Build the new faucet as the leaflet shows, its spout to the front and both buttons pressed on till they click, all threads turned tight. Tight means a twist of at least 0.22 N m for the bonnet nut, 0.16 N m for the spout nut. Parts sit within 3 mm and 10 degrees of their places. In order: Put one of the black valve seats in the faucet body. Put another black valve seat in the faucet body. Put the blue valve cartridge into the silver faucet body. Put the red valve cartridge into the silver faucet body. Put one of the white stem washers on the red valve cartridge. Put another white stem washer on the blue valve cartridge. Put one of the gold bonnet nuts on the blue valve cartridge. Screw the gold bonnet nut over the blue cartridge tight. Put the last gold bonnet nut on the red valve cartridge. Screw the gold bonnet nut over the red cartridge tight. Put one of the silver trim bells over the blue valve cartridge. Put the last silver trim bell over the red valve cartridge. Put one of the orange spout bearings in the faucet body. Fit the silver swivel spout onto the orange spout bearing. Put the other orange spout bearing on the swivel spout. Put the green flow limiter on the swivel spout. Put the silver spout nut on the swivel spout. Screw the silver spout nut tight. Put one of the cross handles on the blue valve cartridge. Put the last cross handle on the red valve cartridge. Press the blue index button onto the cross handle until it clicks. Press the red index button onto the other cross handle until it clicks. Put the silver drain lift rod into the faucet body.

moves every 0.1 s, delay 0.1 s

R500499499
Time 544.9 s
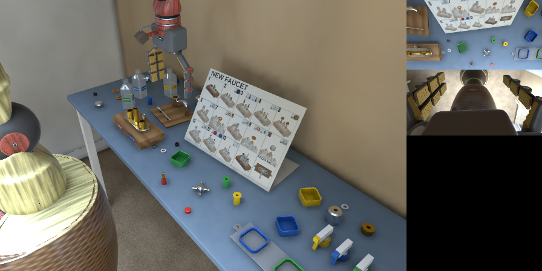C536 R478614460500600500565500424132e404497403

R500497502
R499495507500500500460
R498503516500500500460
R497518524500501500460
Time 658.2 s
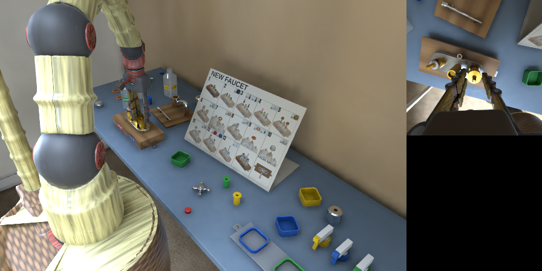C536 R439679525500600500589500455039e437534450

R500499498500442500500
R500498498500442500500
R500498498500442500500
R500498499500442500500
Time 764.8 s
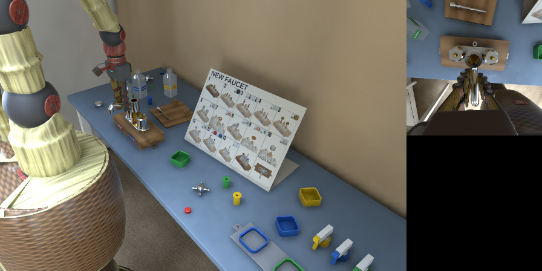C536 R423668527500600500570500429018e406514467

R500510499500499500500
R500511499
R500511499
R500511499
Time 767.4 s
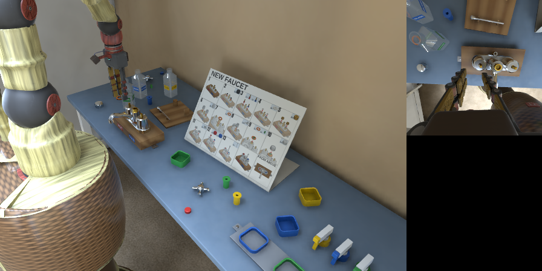C536 R416664548500600499568500427043e404517477

R483486552501503500500
R483487552
R483488552501502501500
R482491553501502501500
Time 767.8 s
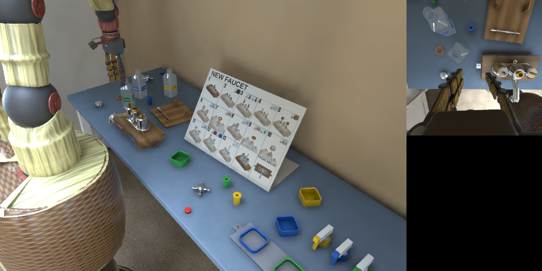C536 R409660570500600499566499425057e401522488

R482494553501503500500
R482501552
R483508551501502500500
R485520545501502500500
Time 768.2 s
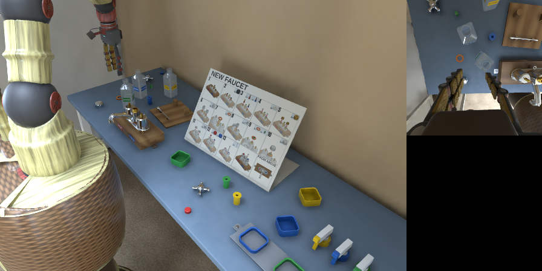C536 R402659592500600499564499423057e398531501

R489534535502502500500
R493546521
R497552509
R499551501
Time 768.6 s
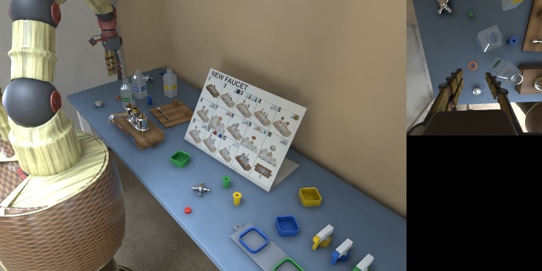C536 R398674606500600499562499421057e396546515

R500547497501500500500
R500537497
R500526498
R500516499
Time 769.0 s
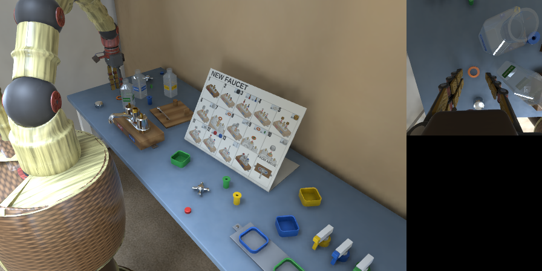C536 R398692606500600499562499421057e396557521

R500509498
R501505497
hold
hold
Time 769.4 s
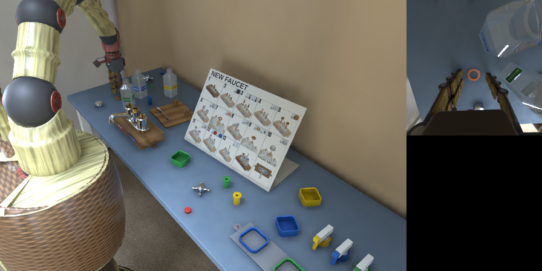C536 R398696605500600500562500421057e396560523

hold
R499505499500500500489
R498511500500500500470
R498510499
hold
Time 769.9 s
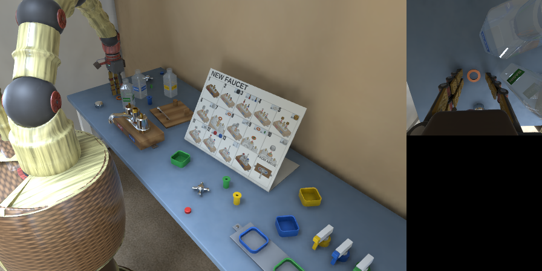C536 R398699606500600500562500421057e396562524

hold
R501499498
hold
hold
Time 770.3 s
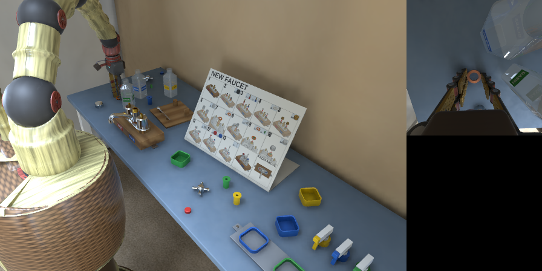C536 R398700606500600500562500421034e396563524

hold
R500497498
R500489498500500500490
R500478498
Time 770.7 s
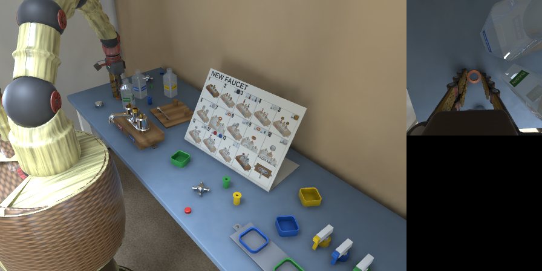C536 R398700606500600500562500421034e396563524

R500462499
R500450498
R500442498
R502441494
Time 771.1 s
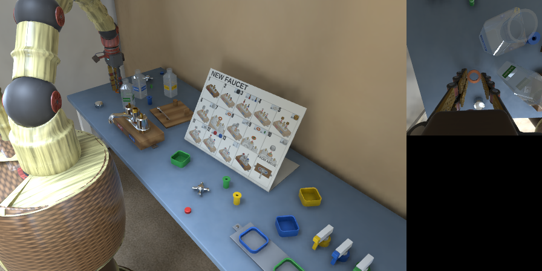C536 R398687606500600500562500421034e396555520

R507443484
R513449473
R518461460
R522472452
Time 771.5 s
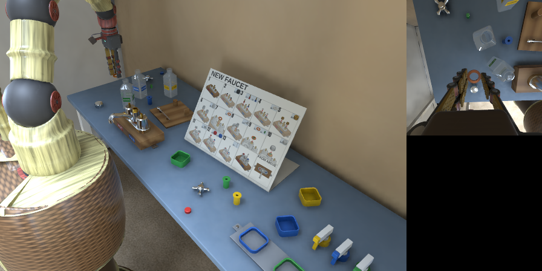C536 R400666600500600501562500422034e397539510

R525484447
R526492446
R526499445
R526502445
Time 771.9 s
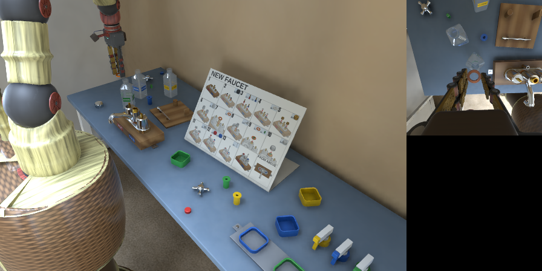C536 R410658581500600501562501421034e401526495

R525504445
R526504445
R526505445
R525506446
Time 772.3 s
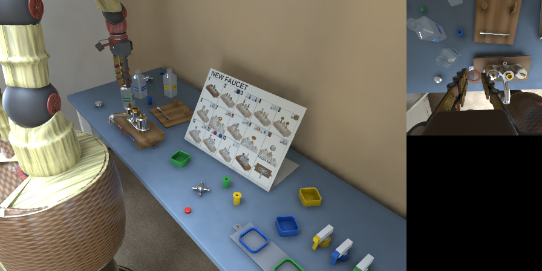C536 R420660559500600501562501421034e405519482

R522510451
R519513458
R513515471
R508514483
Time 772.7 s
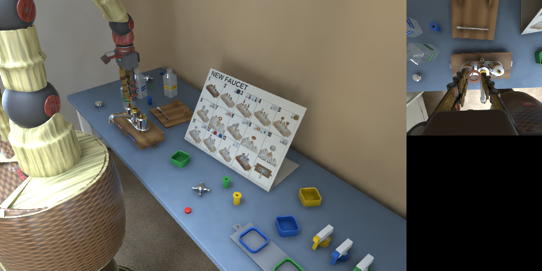C536 R429664540500600500562501421034e409516473

R503511492
R501507497500500500500
R500503498
hold
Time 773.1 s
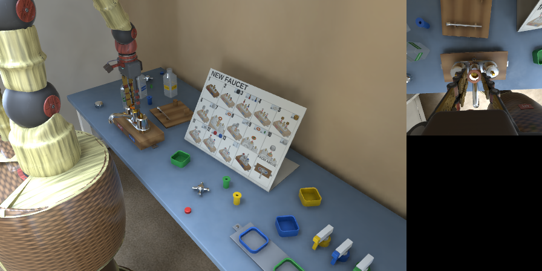C536 R431669536500600500562500421034e410518474

hold
hold
hold
R500500499
R501502499
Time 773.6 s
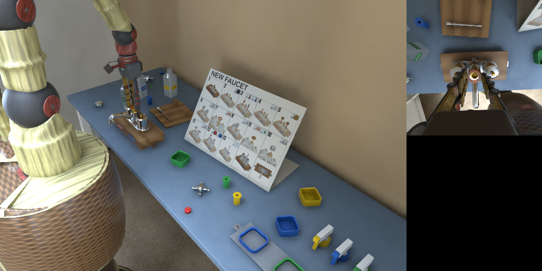C536 R432670535500600500562500421034e410518474

R501503499
R500503499
R500504498
R499506498
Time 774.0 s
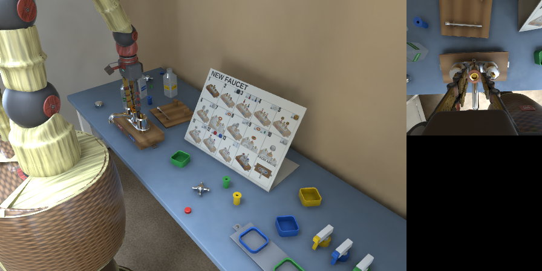C536 R432671535500600500562500421034e411519475

hold
R500502499
hold
hold
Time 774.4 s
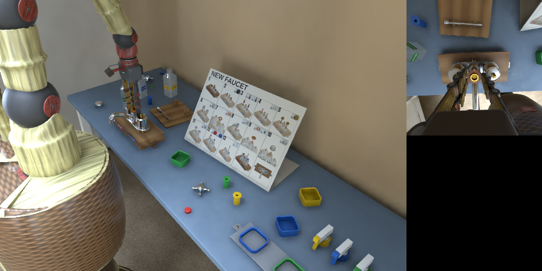C536 R432673535500600500562500421034e411520476

R500498499500500499510
R500499499500500499507
hold
hold
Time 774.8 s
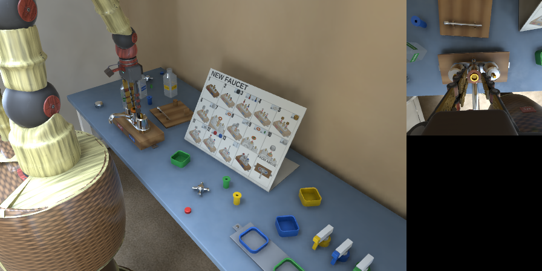C536 R432673535501600500562499421034e411519476

hold
hold
R500493500
R500485504
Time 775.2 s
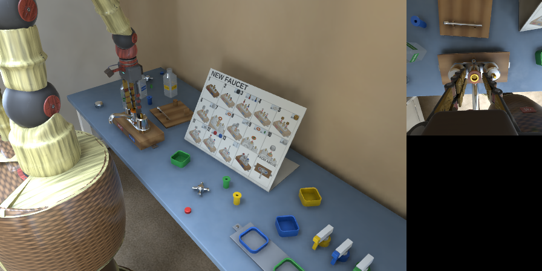C536 R432673535501600500562499421041e411520476

R500478516500501500491
R500476531
R501478545500500501500
R501483553
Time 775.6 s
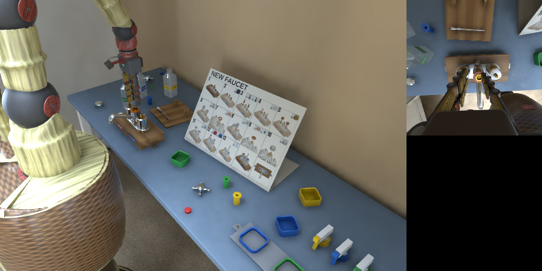C536 R432666542501600500561499421032e410518476

R501487556
R500488557
R500487557
R500486557
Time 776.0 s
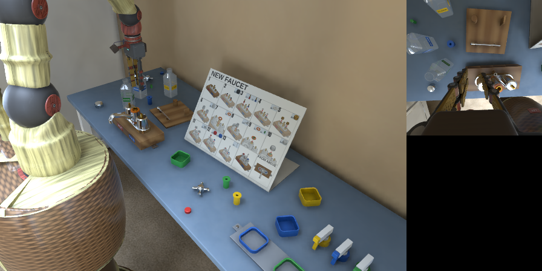C536 R432661564500600499561499421032e411523487

R501487557
R501488557
R501492557
R501496557
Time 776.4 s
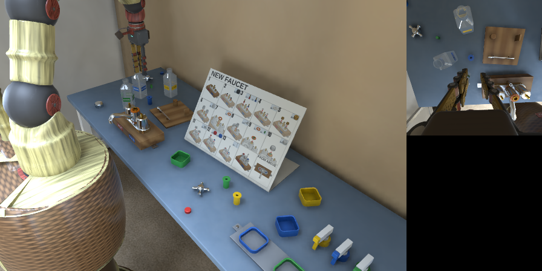C536 R433657588500600499562499421032e412532501

R500502557
R500508556
R500518553
R501529548
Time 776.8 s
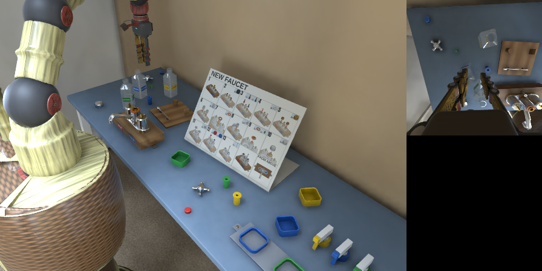C536 R433657612500600499562499421032e413548516

R501540539
R501547529
R500549519
R500547510
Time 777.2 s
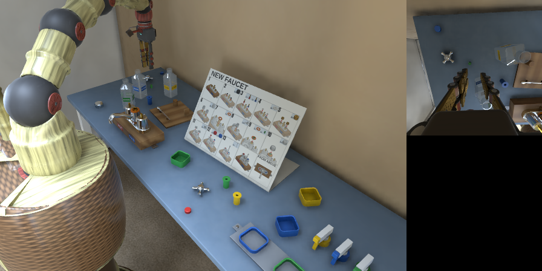C536 R433672629500600498562499421032e415572530

R499539504
R500528500
R500517498
R500510497
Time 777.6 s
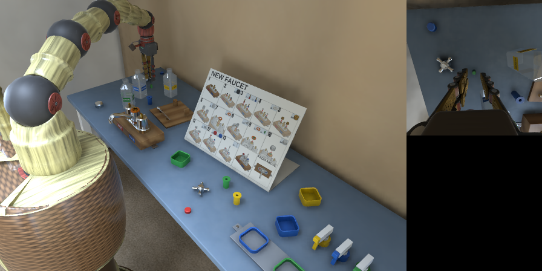C536 R433689633500600499562499421032e415587534

R500505497
hold
R500499498
hold
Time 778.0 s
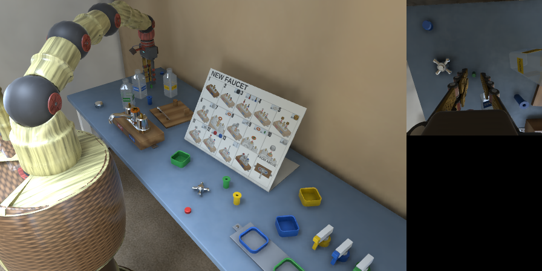C536 R433693633500600500562500421032e415588534

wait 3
R499497497
hold
R499497497
hold
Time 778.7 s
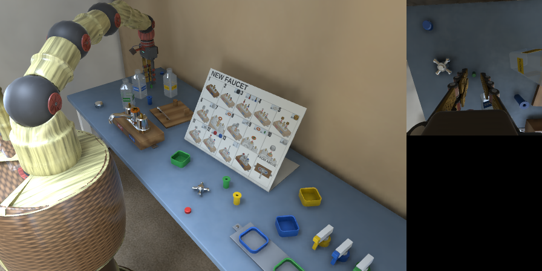C536 R433693633500600500562500421032e415588534

hold
R499503497500501500489
R499508496
R499511496
R499508498
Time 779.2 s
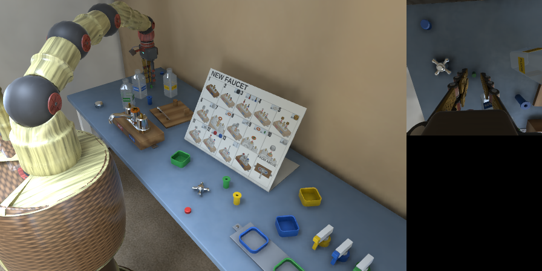C536 R433695632500600499561500421032e415589534

R499503498
hold
hold
R500498497501500500479
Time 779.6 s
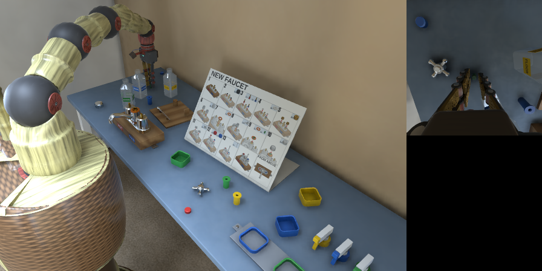C536 R433697632500600500561500421021e415591534

hold
hold
hold
hold
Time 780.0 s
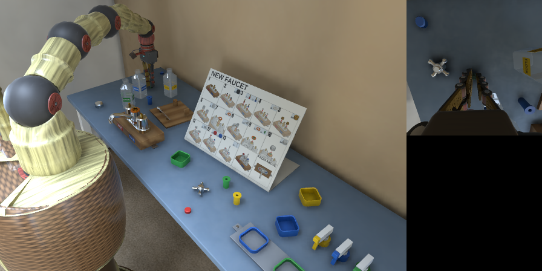C536 R433697632500600500561500421010e415590534

hold
R499496498
R499487497
R500476497
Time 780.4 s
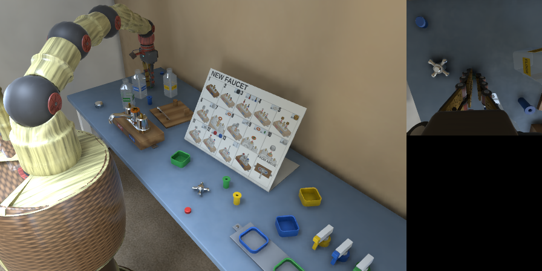C536 R433697632500600500561500421009e415590534

R500461495
R500451491
R500444485
R500444477
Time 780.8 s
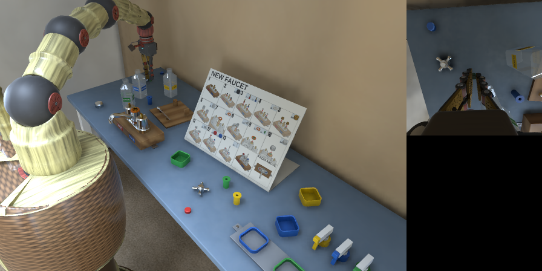C536 R433685631500600501561501421009e415579532

R499448467
R499453460
R500463451
R500472445
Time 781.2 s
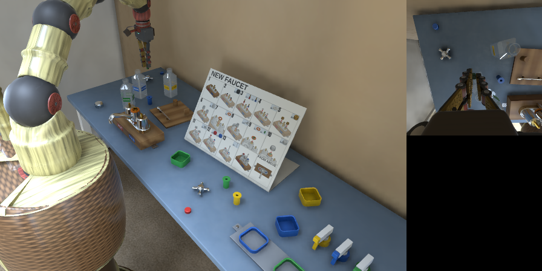C536 R433664620500600501561501421009e413556521

R500481441
R499487440
R499495438
R499499438
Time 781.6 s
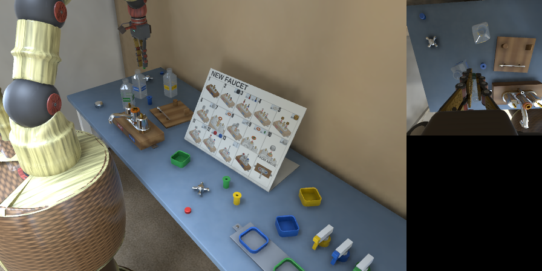C536 R432656598500600502561501421009e412536505

R500502438
R500503439
R500505438
R499504439
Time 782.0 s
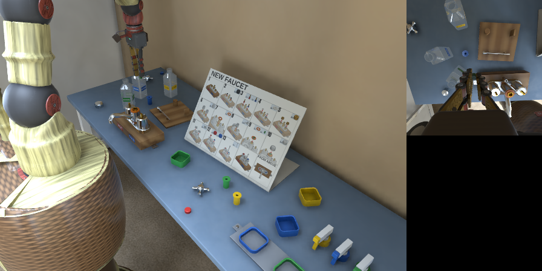C536 R432657574500600501561501421009e411525490

R499504439
R499505440
R500508444
R500511453
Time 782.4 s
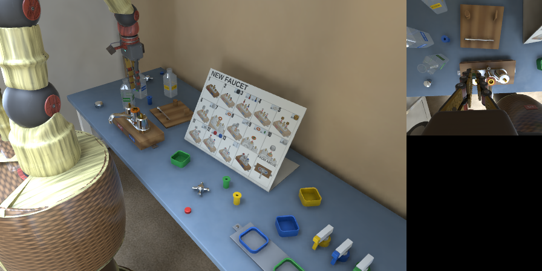C536 R432659550500600501561501421009e409517476

R499514467
R500514481
R500512491499499500500
R500507497
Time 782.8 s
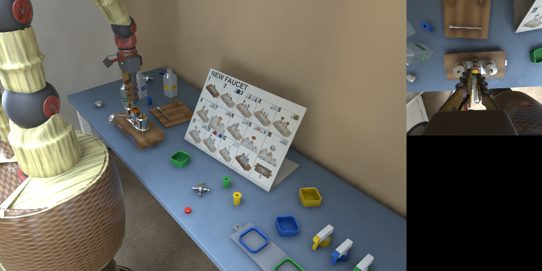C536 R432666535500600500561500421009e410516471

R499503498
hold
hold
hold
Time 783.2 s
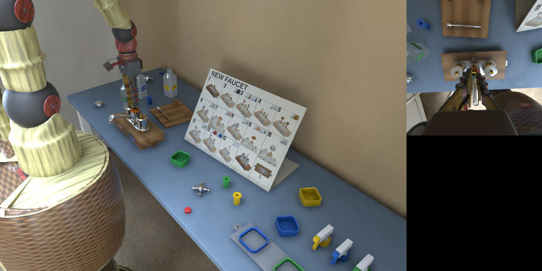C536 R432667535500600500561500421009e410517472

hold
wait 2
R500499500
hold
hold
